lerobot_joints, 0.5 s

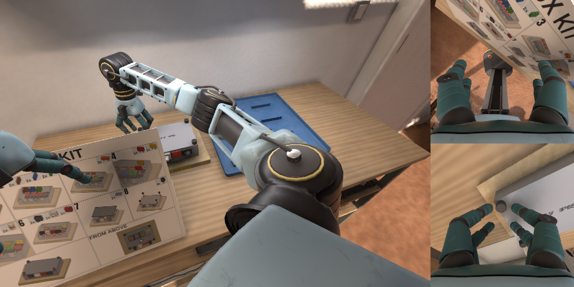R joints 71 39 -51 55 -114 103 -15, 587 -363 99, -3 7 -100, -92 -40 0, 28, tips 19 -22 131, 19 22 130, -19 22 131, -19 -22 131. L joints 115 6 -89 84 -66 96 -11, 409 -53 265, 0 0 -100, 0 -100 0, 112, tips 19 66 131, 19 -66 131, -19 -66 131, -19 66 131. Torso joints 691. Base. Head -59 45. Camera 96 -71 544, 36 -60 -71, -86 -51 0
{"right_j1.pos": 70.8, "right_j2.pos": 39.1, "right_j3.pos": -51.2, "right_j4.pos": 54.8, "right_j5.pos": -113.6, "right_j6.pos": 102.9, "right_j7.pos": -15.0, "right_grip.pos": 25, "right_thumb_x.pos": 18.5, "right_thumb_y.pos": -22.4, "right_thumb_z.pos": 130.9, "right_index_x.pos": 18.6, "right_index_y.pos": 22.2, "right_index_z.pos": 130.5, "right_middle_x.pos": -18.6, "right_middle_y.pos": 22.3, "right_middle_z.pos": 130.9, "right_ring_x.pos": -18.6, "right_ring_y.pos": -22.3, "right_ring_z.pos": 130.7, "left_j1.pos": 114.6, "left_j2.pos": 6.4, "left_j3.pos": -89.2, "left_j4.pos": 83.6, "left_j5.pos": -66.1, "left_j6.pos": 96.0, "left_j7.pos": -11.4, "left_grip.pos": 100, "left_thumb_x.pos": 18.6, "left_thumb_y.pos": 66.1, "left_thumb_z.pos": 131.0, "left_index_x.pos": 18.6, "left_index_y.pos": -66.1, "left_index_z.pos": 131.1, "left_middle_x.pos": -18.6, "left_middle_y.pos": -66.1, "left_middle_z.pos": 131.0, "left_ring_x.pos": -18.6, "left_ring_y.pos": 66.1, "left_ring_z.pos": 131.0, "t1.pos": 691.1, "forward.pos": 0.0, "left.pos": 0.0, "turn_left.pos": 0.0, "pan.pos": -59.1, "tilt.pos": 45.1}

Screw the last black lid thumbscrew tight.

{"right_j1.pos": 73.6, "right_j2.pos": 41.0, "right_j3.pos": -58.0, "right_j4.pos": 54.9, "right_j5.pos": -112.8, "right_j6.pos": 104.0, "right_j7.pos": -93.4, "right_grip.pos": 26, "right_thumb_x.pos": 18.7, "right_thumb_y.pos": -22.6, "right_thumb_z.pos": 130.7, "right_index_x.pos": 18.6, "right_index_y.pos": 21.7, "right_index_z.pos": 130.7, "right_middle_x.pos": -18.6, "right_middle_y.pos": 21.5, "right_middle_z.pos": 131.2, "right_ring_x.pos": -18.6, "right_ring_y.pos": -21.8, "right_ring_z.pos": 130.8, "left_j1.pos": 114.6, "left_j2.pos": 6.4, "left_j3.pos": -89.2, "left_j4.pos": 83.6, "left_j5.pos": -66.1, "left_j6.pos": 96.0, "left_j7.pos": -11.3, "left_grip.pos": 100, "left_thumb_x.pos": 18.6, "left_thumb_y.pos": 66.1, "left_thumb_z.pos": 131.0, "left_index_x.pos": 18.6, "left_index_y.pos": -66.1, "left_index_z.pos": 131.1, "left_middle_x.pos": -18.6, "left_middle_y.pos": -66.1, "left_middle_z.pos": 131.0, "left_ring_x.pos": -18.6, "left_ring_y.pos": 66.1, "left_ring_z.pos": 131.0, "t1.pos": 691.2, "forward.pos": 0.0, "left.pos": 0.0, "turn_left.pos": 0.0, "pan.pos": -59.0, "tilt.pos": 45.1}
